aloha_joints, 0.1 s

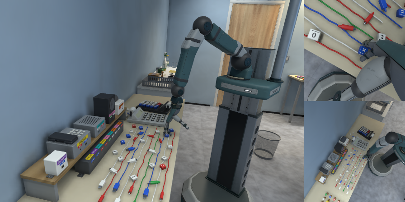R joints 26 53 115 11 40, 421 -136 858, -25 55 -80, 32 -73 -60, 96, tips 26 -10 124, 27 140 102, 4 113 124. Torso joints 776. Base. Camera 1252 452 1373, -67 -67 -32, -71 70 5
[0.446, 0.928, 2.014, 0.201, 0.706, 1.00, 0.026, -0.010, 0.124, 0.027, 0.140, 0.102, 0.004, 0.113, 0.124, 0.776, 0.000, 0.000, 0.000]

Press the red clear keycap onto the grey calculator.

[0.470, 0.927, 2.018, 0.197, 0.413, 1.00, 0.025, -0.010, 0.124, 0.026, 0.139, 0.102, 0.003, 0.113, 0.125, 0.776, 0.000, 0.000, 0.000]
